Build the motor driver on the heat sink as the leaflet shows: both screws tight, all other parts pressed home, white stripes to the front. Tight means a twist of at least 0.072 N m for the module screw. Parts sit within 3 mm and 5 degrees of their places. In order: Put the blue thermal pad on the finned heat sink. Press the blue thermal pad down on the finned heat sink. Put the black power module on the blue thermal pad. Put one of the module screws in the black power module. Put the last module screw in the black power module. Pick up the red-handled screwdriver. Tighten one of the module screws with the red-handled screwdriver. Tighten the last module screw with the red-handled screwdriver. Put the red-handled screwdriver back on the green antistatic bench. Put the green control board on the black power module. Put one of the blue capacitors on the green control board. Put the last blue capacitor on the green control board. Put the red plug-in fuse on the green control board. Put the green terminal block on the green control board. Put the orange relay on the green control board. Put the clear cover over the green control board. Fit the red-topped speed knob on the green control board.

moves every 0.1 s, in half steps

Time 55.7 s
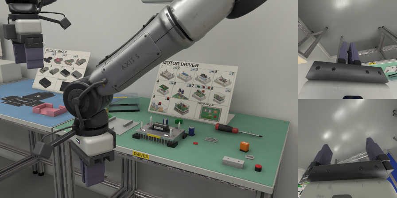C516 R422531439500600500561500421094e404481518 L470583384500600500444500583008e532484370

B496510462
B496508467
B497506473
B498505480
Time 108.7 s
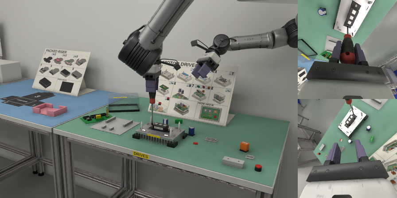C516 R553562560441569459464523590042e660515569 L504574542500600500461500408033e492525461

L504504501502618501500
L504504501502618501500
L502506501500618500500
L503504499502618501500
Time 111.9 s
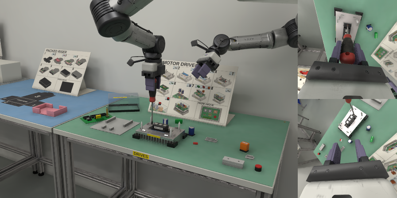C516 R553562560441569459464523590042e660515569 L505573541500600499543500590033e472500471

L501500503500386500500
L501500503500386500500
L501500503500386500500e513522491
L499500502500386500500
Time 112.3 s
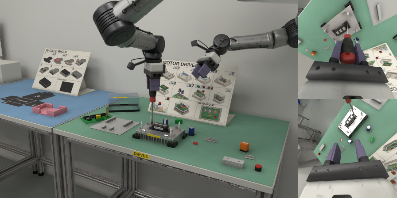C516 R553562560441569459464523590042e660515569 L505573541501600500459500591033e475506468

L497500501498386499500
L499500502498386499500
L499500502499388502500
L500500500499388502500
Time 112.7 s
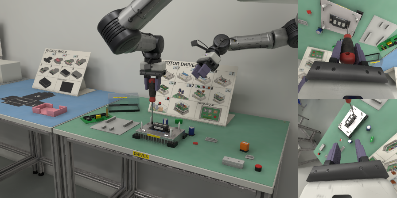C516 R553562560441569459464523590042e660515569 L504573542501600500404501528033e479512465

L498500499500386500500
L497500501500386500500
L498500499499386502500
L500500500499386502500
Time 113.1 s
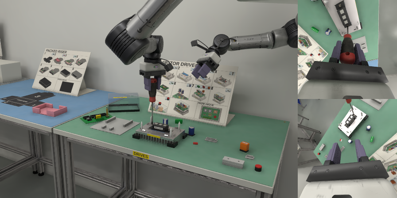C516 R553562560441569459464523590042e660515569 L504573542500600500417500444033e485519462

L500500500500388500500e533528489
L498502499500388500500
L499504497499394502500
L501510498499434502500
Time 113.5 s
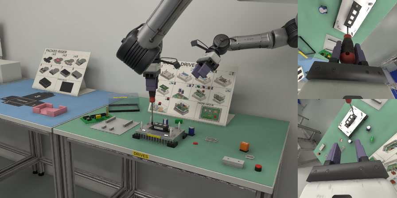C516 R553562560441569459464523590042e660515569 L504573541500600500486500401033e494526460

L500512500
L500508500500498500500
L500504500
L500504500502500501500
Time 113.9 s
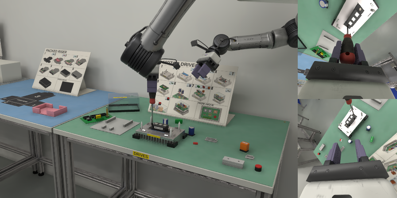C516 R553562560441569459464523590042e660515569 L504575541500600500496500400033e495527460

hold
L500504500502508501500
L502504501502550501500
L502504501502594501500
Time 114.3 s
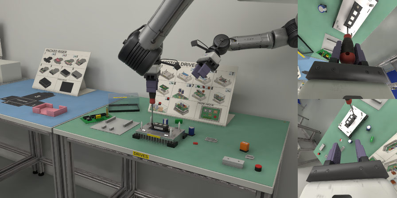C516 R553562560441569459464523590042e660515569 L504575541500600500471500404033e494526460

L501504503501614498500
L501504503500618500500e457462512
L504504501502618501500
L503504499502616501500
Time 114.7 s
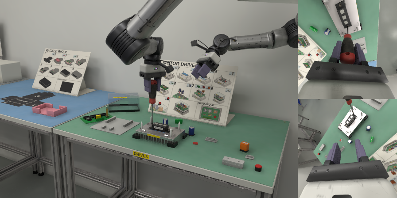C516 R553562560441569459464523590042e660515569 L504575542501600500408501461033e485518463

L503504499502616501500
L503504499500618500500
L503504499500618500500
L503504499500616500500
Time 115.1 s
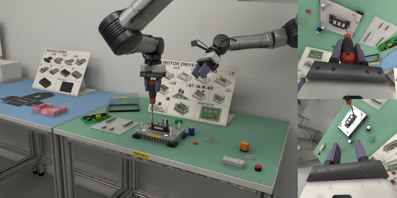C516 R553562560441569459464523590042e660515569 L505575542501600500411501546033e479512466

L501504498502616501500
L501504498502616501500
L501504498502618501500
L499504497502618501500e480468517
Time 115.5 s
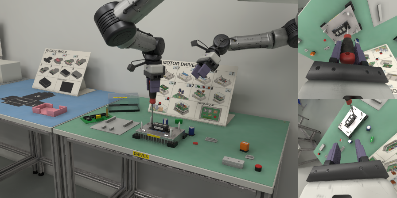C516 R553562560441569459464523590042e660515569 L505575541501600499479501598033e475506469

L499504497502616501500
L499504497502616501500
L499504497502616501500
L498504499502618501500
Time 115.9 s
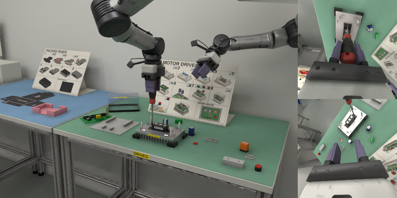C516 R553562560441569459464523590042e660515569 L505575541501600499561500579033e472500472

L498504499502618501500
L498504499502614501500
L502500501500470500500
L502500501
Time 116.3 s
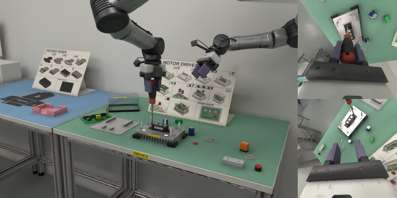C516 R553562560441569459464523590042e660515569 L504575541501600498580500560033e471497474

hold
hold
hold
L500502500502522501500
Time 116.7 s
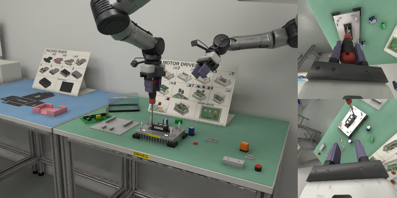C516 R553562560441569459464523590042e660515569 L504575541501600499577500564033e471498473

L498506499502546501500
L498506499502554501500
L498506499502556501500
L500500500500498500500
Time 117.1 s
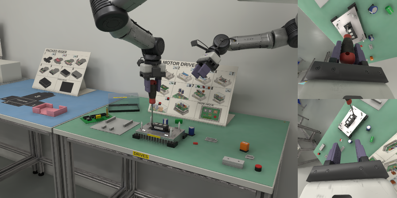C516 R553562560441569459464523590042e660515569 L504575541501600499594500535033e470496475

hold
hold
L500500500
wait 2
L500498500500498500500
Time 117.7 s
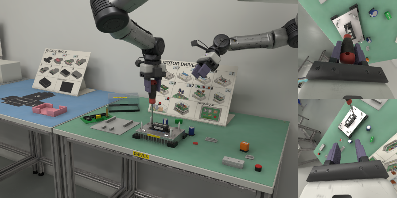C516 R553562560441569459464523590042e660515569 L504575541501600499589500545033e470496474

L499496502502496501500
L499494502
L499494502501502503500
L499492502
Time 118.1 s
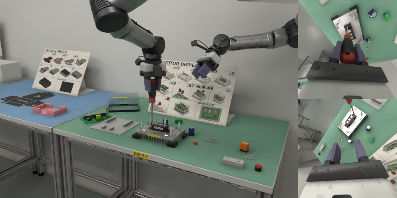C516 R553562560441569459464523590042e660515569 L504574541500600499589501545033e470496474

L502488501500496500500
L500472500
L498452499500496500500
L503456499500476500500
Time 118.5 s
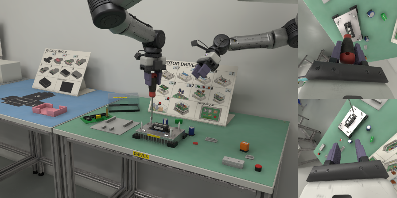C516 R553562560441569459464523590042e660515569 L504566541500600500587500550033e468494473

L510476495500448500500
L513490493500434500500
L511492493500430500500
L510494495500430500500
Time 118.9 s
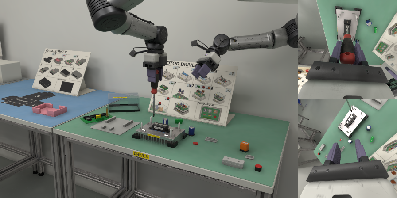C516 R553562560441569459464523590042e660515569 L507563540500600500552500585033e469495471

L513496493500430500500
L513496493500430500500
L510498495500428500500
L510498495500428500500
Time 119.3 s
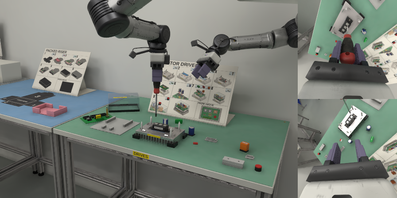C516 R553562560441569459464523590042e660515569 L509563538500600500500500600033e470499469

L513500493500430500500
L513500493500430500500e509514492
L512500495501430498500
L512500495500430500500
